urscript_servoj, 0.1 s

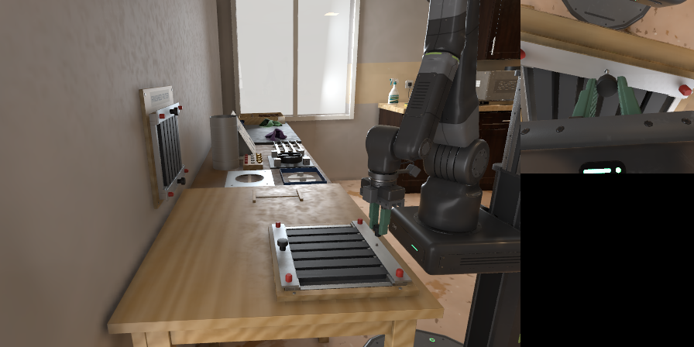R joints -33 23 135 -1 23 -165, 275 61 80, 0 0 -100, -32 95 0, 26. Torso joints 459. Base. Camera 591 824 464, -2 -96 -29, -100 3 -3
servoj([-0.5735, 0.3980, 2.3494, -0.0096, 0.3949, -2.8798])
rq_move(195)
set_torso([0.459])
set_base([0.000, 0.000, 0.0000])

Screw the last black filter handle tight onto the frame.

servoj([-0.5744, 0.4167, 2.3519, -0.0106, 0.3734, -2.8764])
rq_move(252)
